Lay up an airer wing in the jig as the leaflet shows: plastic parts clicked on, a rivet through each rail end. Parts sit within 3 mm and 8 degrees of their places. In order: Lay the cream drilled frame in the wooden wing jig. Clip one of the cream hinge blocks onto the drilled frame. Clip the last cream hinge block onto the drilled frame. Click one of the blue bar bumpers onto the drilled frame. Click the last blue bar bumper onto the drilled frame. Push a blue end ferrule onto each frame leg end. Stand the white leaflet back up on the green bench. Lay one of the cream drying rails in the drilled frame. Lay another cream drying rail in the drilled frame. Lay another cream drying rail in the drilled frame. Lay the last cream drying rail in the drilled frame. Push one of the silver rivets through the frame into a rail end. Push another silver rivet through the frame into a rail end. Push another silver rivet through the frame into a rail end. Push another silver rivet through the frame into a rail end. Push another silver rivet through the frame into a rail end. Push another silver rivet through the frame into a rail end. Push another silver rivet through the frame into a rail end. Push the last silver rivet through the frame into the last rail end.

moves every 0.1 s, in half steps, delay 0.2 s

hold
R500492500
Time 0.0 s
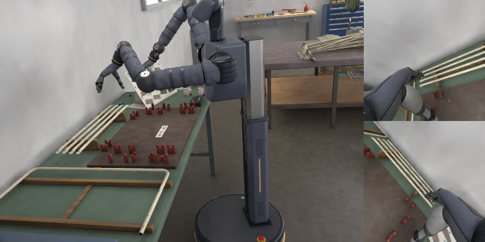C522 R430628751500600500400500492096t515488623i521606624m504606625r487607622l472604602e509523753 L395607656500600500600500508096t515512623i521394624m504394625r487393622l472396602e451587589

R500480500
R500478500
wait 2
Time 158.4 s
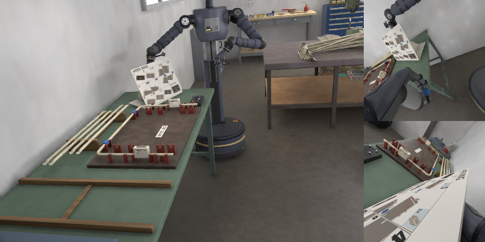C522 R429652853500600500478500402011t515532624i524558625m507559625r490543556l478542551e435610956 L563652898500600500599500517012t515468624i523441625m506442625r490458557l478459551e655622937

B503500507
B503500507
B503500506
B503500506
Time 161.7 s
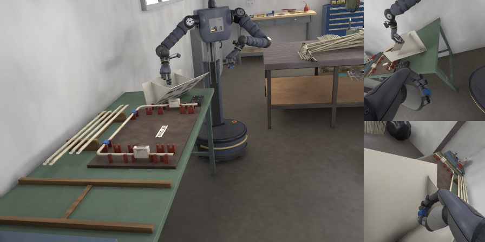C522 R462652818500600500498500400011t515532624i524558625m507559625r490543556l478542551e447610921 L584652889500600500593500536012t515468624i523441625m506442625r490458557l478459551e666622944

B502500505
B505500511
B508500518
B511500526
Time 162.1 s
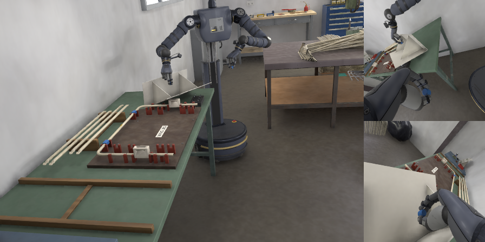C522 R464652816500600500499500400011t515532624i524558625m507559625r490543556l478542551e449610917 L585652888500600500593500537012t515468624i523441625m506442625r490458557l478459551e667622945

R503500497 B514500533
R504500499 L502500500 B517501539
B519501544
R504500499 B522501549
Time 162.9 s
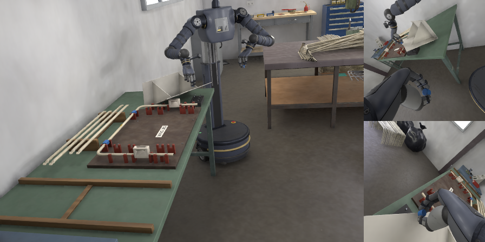C522 R511652785500600500522500402011t515532624i524558625m507559625r490543556l478542551e474611877 L612652883500600500582500558012t515468624i523441625m506442625r490458557l478459551e679622959

R504500500 B532502573
B533502576
L502500502 B535503579
B536503582
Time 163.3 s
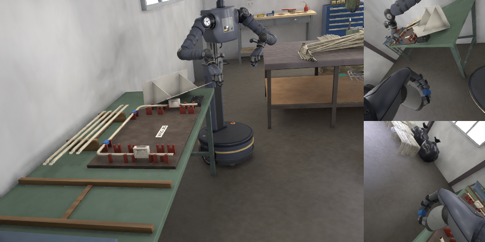C522 R551652768500600500539500408011t515532624i524558625m507559625r490543556l478542551e495611856 L633652884500600500570500571012t515468624i523441625m506442625r490458557l478459551e685622969

R504498501 B537503583
Rt502513496i498494498 B538503584
B538503586
B538503586
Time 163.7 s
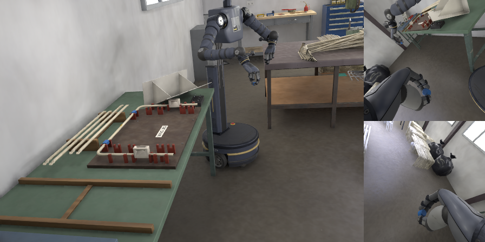C522 R609652759500600500560500420011t515532624i524558625m507559625r490543556l478542551e534611830 L660652890500600500551500586012t515468624i523441625m506442625r490458557l478459551e690622985

B538503586
B538503585
B537503584
B536503583
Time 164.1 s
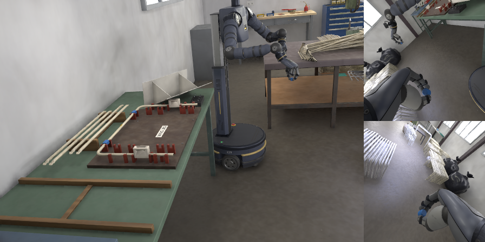C522 R678652766500600500581500441011t515532624i523558625m507559625r490543556l478542551e592611811 L690652906500600500524500597012t515468624i523441625m506442625r490458557l478459551e690622999

B535503580
B534503577
B533503573
B532503570
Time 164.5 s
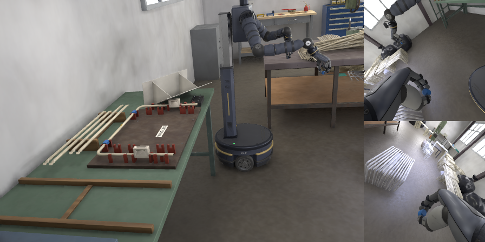C522 R733652787500600500593500462011t515532624i523558625m507559625r490543556l478542551e637611810 L710652926500600500499500600012t515468624i523441625m506442625r490458557l478459551e686622999

R497500499 B530503565
B527502561
B525502555
L497498499 B523502551
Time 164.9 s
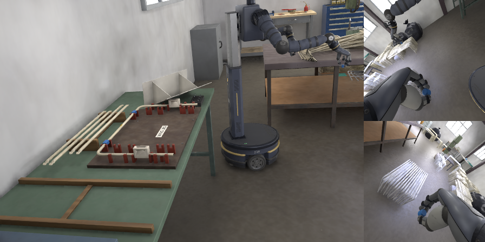C522 R771652812500600500598500480011t515532624i523558625m507559625r490543556l478542551e667611815 L722652944500600500481500598012t515468624i523441625m506442625r490458557l478459551e681622999

R497498499 B521502547
B518502540
B515502534
R498498499 B512501528
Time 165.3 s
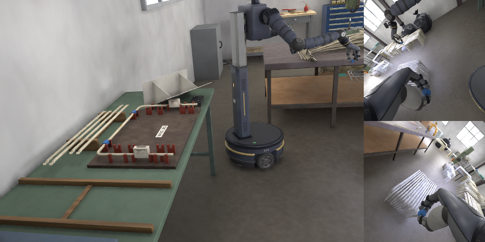C522 R798652838500600500600500496011t515532624i523558625m507559625r490543556l478542551e695611825 L729652961500600500466500594012t515468624i523441625m506442625r490458557l478459551e675622999

L497498497 B510501522
R497498497t500512496 B507501516
R497500497 L500500498 B504501511
B501501504
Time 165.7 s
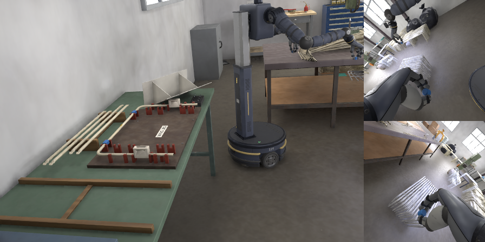C522 R811652853500600500600500504011t515532624i523558625m507559625r490543556l478542551e710611832 L732652970500600500458500591012t515468624i523441625m506442625r490458557l478459551e671622999

B499501498
B498501491
B497501484
B497501476
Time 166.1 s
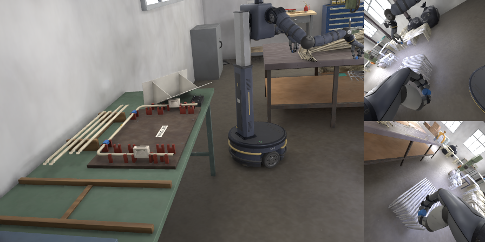C522 R813652855500600500600500506011t514533624i523558625m507559625r490543556l478542551e712610832 L733652971500600500457500590012t515468624i523441625m506442625r490458557l478459551e671622999

R500500498 L500500498 B496501469
B495501463
B494501457
R497498497 B494501452
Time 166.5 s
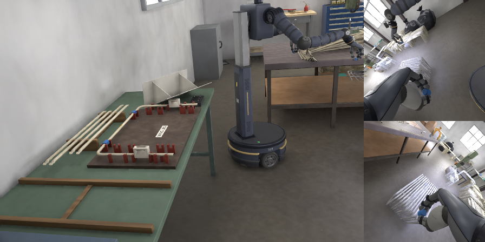C522 R805652843500600500600500499011t514533624i523558625m507559625r490543556l478542551e703610827 L734652964500600500463500593012t515468624i523441625m506442625r490458557l478459551e677622999

B493501447
L502500499 B492502441
R500500500500502500500 B492502436
B492502433
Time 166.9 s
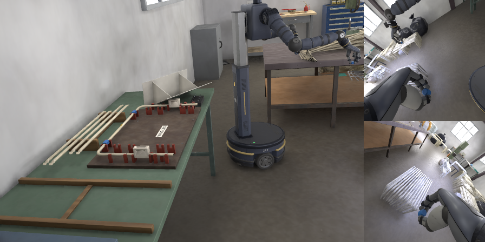C522 R787652819500600500599500484011t514533624i523558625m507559625r490543556l478542551e683610819 L734652950500600500477500597012t515468624i523441625m506442625r490458557l478459551e689622999

B491502429
B490502425
R497498500 L497498500 B490502423
L497498500 B490502421
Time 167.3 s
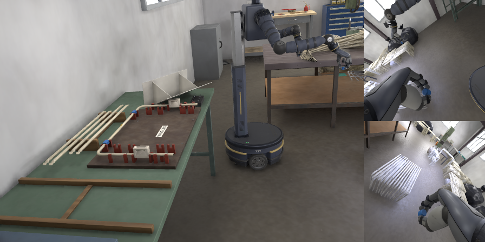C522 R755652791500600500593500464011t514533624i523558625m507559625r490543556l478542551e654610812 L730652929500600500497500600012t515468624i523441625m506442625r490458557l478459551e705622999

B490502418
B490502415
B490502414
B490503414
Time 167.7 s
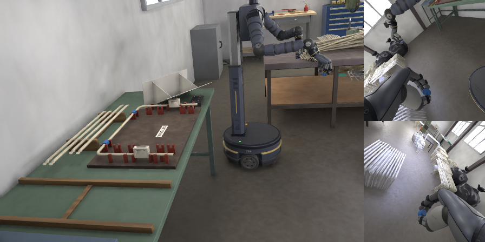C522 R712652767500600500582500443011t514533624i523558625m507559625r490543556l478542551e618610811 L720652907500600500521500598012t515468624i523441625m506442625r490458557l478459551e719622999

B490503415
Rt502512497i499494498 B490503416
B490503417
B490503419
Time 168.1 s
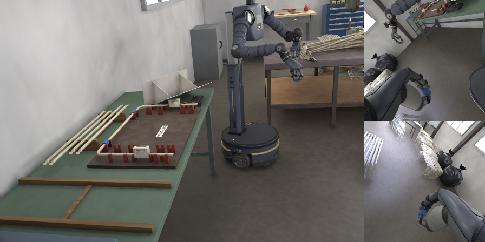C522 R661652753500600500564500423011t514533624i523558625m507559625r490543556l478542551e582610820 L705652887500600500545500589012t515468624i523441625m506442625r490458557l478459551e729622983

B490503421
B490503424
B491503427
B492503432
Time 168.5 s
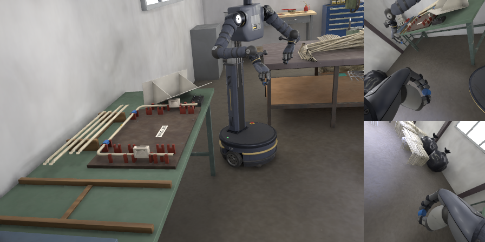C522 R611652753500600500544500410011t515532624i523558625m507559625r490543556l478542551e550610837 L686652872500600500566500575012t515468624i523441625m506442625r490458557l478459551e733622960

B492503436
R502500500 B493503440
B493503445
R502500500 B494503450
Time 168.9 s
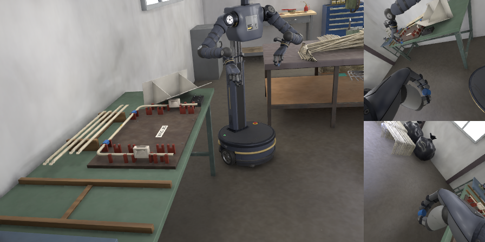C522 R564652764500600500522500402011t515532624i523558625m507559625r490543556l478542551e523610862 L665652862500600500581500558012t515468624i523441625m506442625r490458557l478459551e730622935

L502500502 B495503457
B496503463
R504498499 B496503468
B498503474
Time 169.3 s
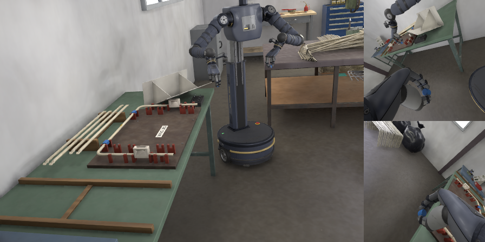C522 R540652774500600500509500400011t515532624i523558625m507559625r490543556l478542551e513610874 L653652859500600500588500547012t515468624i523441625m506442625r490458557l478459551e728622925

B499503481
R502500500 B500503486
R504502499
R504500499 L502500499 B504503497
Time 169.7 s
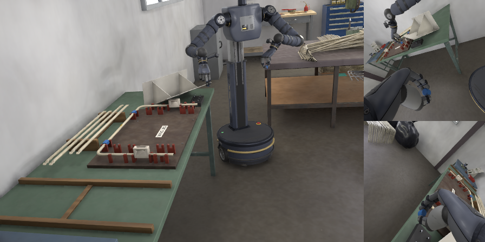C522 R527652782500600500502500400011t515532624i523558625m507559625r490543556l478542551e507610884 L645652859500600500591500541012t515468624i523441625m506442625r490458557l478459551e725622918

B508503498
B512502495
B517502492
B522502490
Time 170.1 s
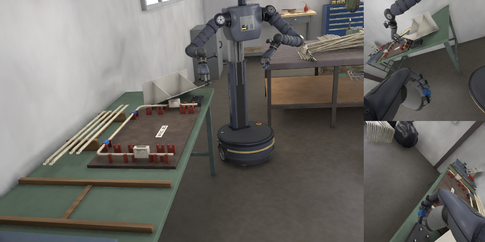C522 R527652782500600500502500400011t515532624i523558625m507559625r490543556l478542551e508611883 L645652858500600500591500540012t515468624i523441625m506442625r490458557l478459551e725622917

R500502498500498500500 B526502488
B530501484
B534501481
B538500481
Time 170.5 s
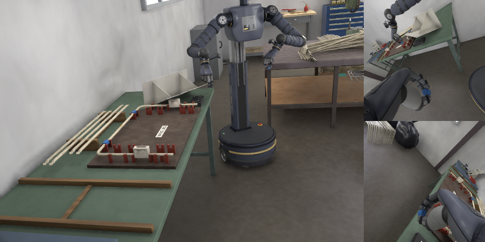C522 R532652771500600500503500400011t515532624i523558625m507559625r490543556l478542551e512611872 L649652849500600500591500541012t515468624i523441625m506442625r490458557l478459551e729622907

B542500481
B546499482
B550499483
B553499485
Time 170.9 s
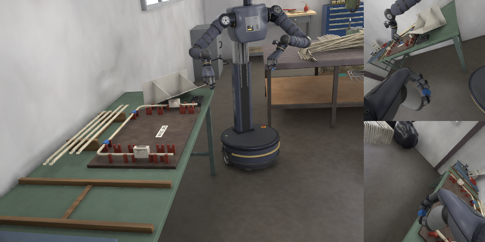C522 R533652760500600500502500400011t515532624i523558625m507559625r490543556l478542551e514610861 L652652835500600500592500540012t515468624i523441625m506442625r490458557l478459551e732622894

B556498486
B559498485
L500500500 B562498487
B565498489
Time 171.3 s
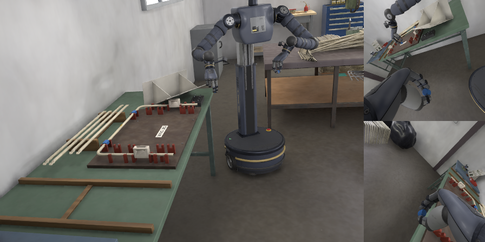C522 R535652738500600500499500400011t515532624i523558625m507559625r490543556l478542551e520610837 L656652810500600500593500537012t515468624i523441625m506442625r490458557l478459551e739622863

B567497489
B569497491
B571498493
B573498495
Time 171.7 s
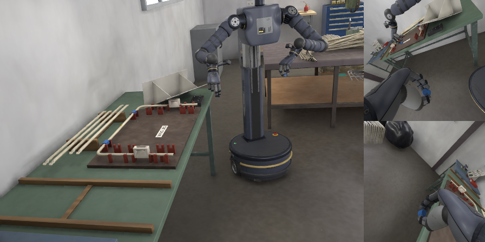C522 R537652717500600500496500400011t515532624i523558625m507559625r490543556l478542551e524610819 L660652786500600500594500535012t515468624i523441625m506442625r490458557l478459551e743622840

B574498494
B575498494
B576498495
B577498496
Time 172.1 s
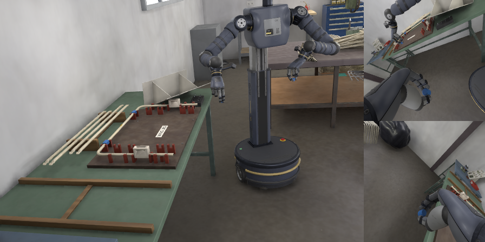C522 R540652689500600500494500400011t515532624i523558625m507559625r490543556l478542551e529610792 L665652755500600500595500533012t515468624i523441625m506442625r490458557l478459551e749622808

B577499496
B577499496
B577499495
B576499494
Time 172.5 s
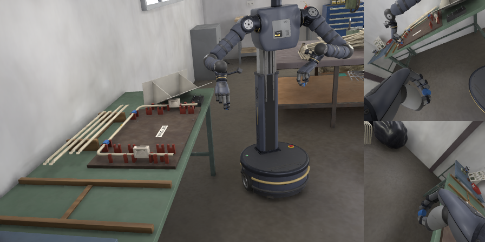C522 R543652659500600500492500400011t515532624i523558625m507559625r490543556l478542551e535610762 L669652722500600500595500531012t515468624i523441625m506442625r490458557l478459551e755622774

B575499494
B574499494
B573499495
B571499495
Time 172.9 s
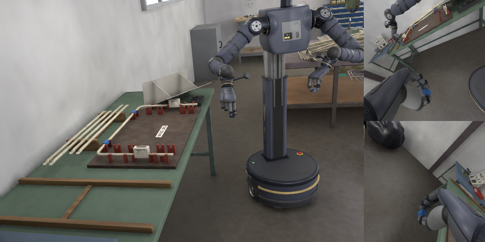C522 R546652625500600500490500401011t515532624i523558625m507559625r490543556l478542551e541610725 L674652686500600500596500528012t515468624i523441625m506442625r490458557l478459551e761622731

B569499495
B567499495
B564499496
B561500497
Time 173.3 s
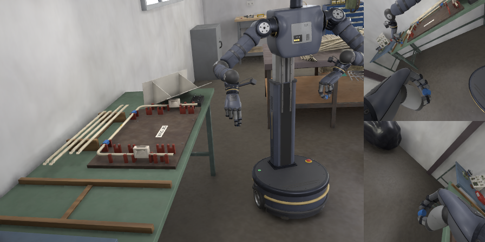C522 R548652601500600500488500401011t515532624i523558625m507559625r490543556l478542551e544610705 L676652659500600500596500527012t515468624i523441625m506442625r490458557l478459551e764622707

B559500497
B556500496
B553500496
B549500497
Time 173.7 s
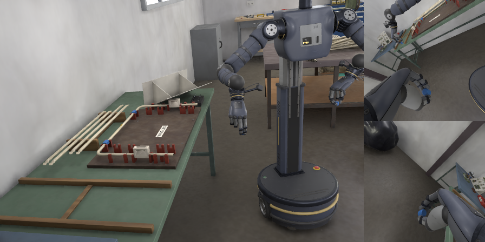C522 R549652577500600500486500401011t515532624i523558625m507559625r490543556l478542551e547610680 L679652633500600500597500525012t515468624i523441625m506442625r490458557l478459551e767622679

B545500496
B541500496
B537500497
B533500497
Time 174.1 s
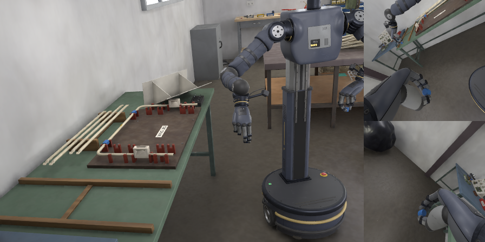C522 R550652557500600500485500401011t515532624i523558625m507559625r490543556l478542551e549610661 L680652611500600500597500524012t515468624i523441625m506442625r490458557l478459551e769622657

B529500498
B525500498
B520500498
B515500498
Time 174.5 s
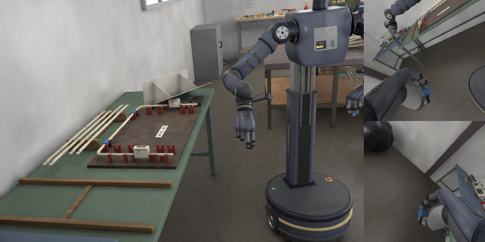C522 R550652544500600500484500401011t515532624i523558625m507559625r490543556l478542551e550610647 L681652597500600500597500523012t515468624i523441625m506442625r490458557l478459551e770622641

B511500498
B506500498
hold
B501500494
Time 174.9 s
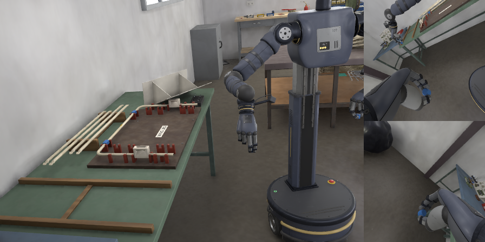C522 R551652537500600500484500401011t515532624i523558625m507559625r490543556l478542551e551610641 L682652590500600500597500523012t515468624i523441625m506442625r490458557l478459551e771622634

B503500488
B505500482
B506500477
R497502499 B508500472
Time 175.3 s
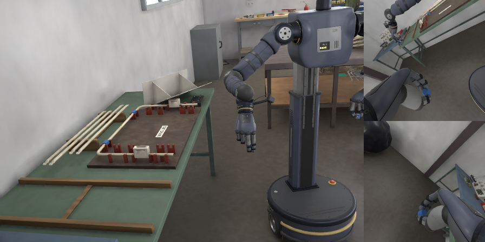C522 R548652539500600500482500402011t515532624i523558625m507559625r490543556l478542551e550610643 L680652589500600500598500521012t515468624i523441625m506442625r490458557l478459551e769622629

L498500501 B509500466
R499498503 B511500460
B512499455
R498500501 B514499450
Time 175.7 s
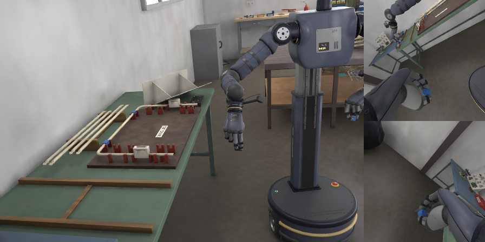C522 R535652546500600500473500404011t515532624i523558625m507559625r490543556l478542551e546610651 L671652585500600500599500512012t515468624i523441625m506442625r490458557l478459551e763622616

B515499446
R498500501500502500500 B516499442
B517499437
B519499432
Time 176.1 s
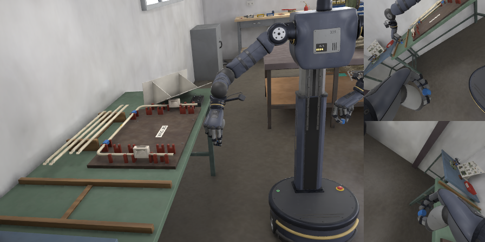C522 R518652561500600500461500408011t515532624i523558625m507559625r490543556l478542551e543610661 L658652580500600500600500499012t515468624i523441625m506442625r490458557l478459551e755622601

B520499429
L497500500 B520498426
B521498422
B522498420
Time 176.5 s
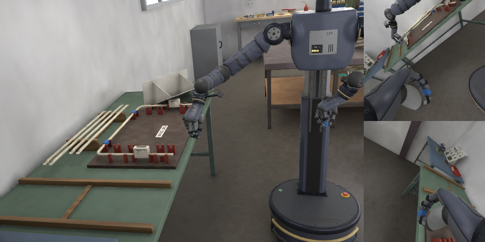C522 R496652585500600500442500418011t515532624i523558625m507559625r490543556l478542551e541610679 L637652577500600500598500479012t515468624i523441625m506442625r490458557l478459551e736622578

R499500502 B523498419
B523498417
B523498415
B524498414
